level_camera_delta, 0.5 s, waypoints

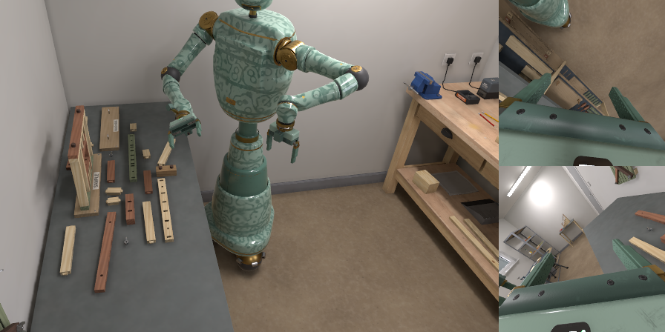R -191 902 1364, 17 9 -98, -88 47 -11, 110. L 190 928 1341, 0 100 0, 76 0 -65, 110. Base. Camera 2021, 4 60 80, 100 -7 0

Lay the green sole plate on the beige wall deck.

R374622576553587405500 L500500500 B500500500
